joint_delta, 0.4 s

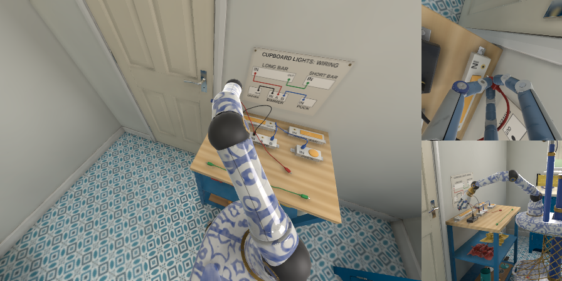R joints -60 49 -48 78 45 34 6, 668 328 119, 56 16 -81, 83 -9 56, 6, tips 0 -8 145, 12 5 146, -12 4 146. Torso joints 495. Base. Camera 8 179 661, 55 22 -80, 37 -93 0

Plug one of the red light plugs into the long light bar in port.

R521564515456465466447494t500506497i487495493m513495493
